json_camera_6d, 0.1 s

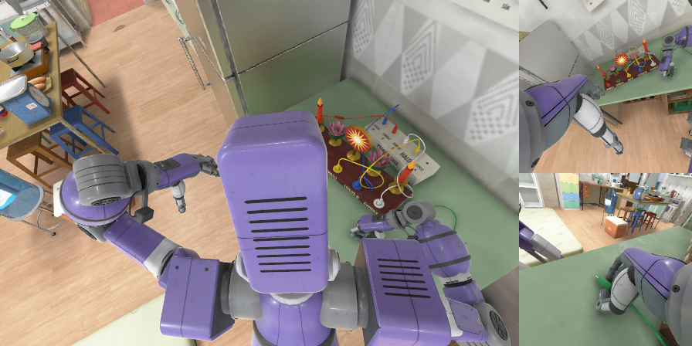R 368 243 874, -1 77 63, -90 -29 34, 13, tips 17 28 107, 17 67 108, 6 44 74, -10 40 66. L -142 39 586, 17 49 85, -63 72 -29, 96, tips 15 12 123, 21 -106 124, 4 -106 125, -13 -107 122. Base. Camera 924, -17 -49 -85
{"right": {"position": [0.368, 0.243, 0.874], "rotation": [-0.444, 0.564, -0.696, -0.896, -0.289, 0.338], "gripper": 0.013, "thumb": [0.017, 0.028, 0.107], "index": [0.017, 0.067, 0.108], "middle": [0.006, 0.044, 0.074], "ring": [-0.010, 0.040, 0.066]}, "left": {"position": [-0.142, 0.039, 0.586], "rotation": [0.758, 0.487, -0.434, -0.629, 0.721, -0.290], "gripper": 0.096, "thumb": [0.015, 0.012, 0.123], "index": [0.021, -0.106, 0.124], "middle": [0.004, -0.106, 0.125], "ring": [-0.013, -0.107, 0.122]}, "base": [0.000, 0.000, 0.000]}

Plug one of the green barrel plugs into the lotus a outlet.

{"right": {"position": [0.368, 0.244, 0.875], "rotation": [-0.436, 0.566, -0.699, -0.900, -0.280, 0.334], "gripper": 0.013, "thumb": [0.017, 0.027, 0.106], "index": [0.018, 0.067, 0.108], "middle": [0.006, 0.044, 0.074], "ring": [-0.010, 0.040, 0.066]}, "left": {"position": [-0.142, 0.039, 0.586], "rotation": [0.758, 0.487, -0.434, -0.629, 0.721, -0.290], "gripper": 0.096, "thumb": [0.015, 0.012, 0.123], "index": [0.021, -0.106, 0.124], "middle": [0.004, -0.106, 0.125], "ring": [-0.013, -0.107, 0.122]}, "base": [0.000, 0.000, 0.000]}
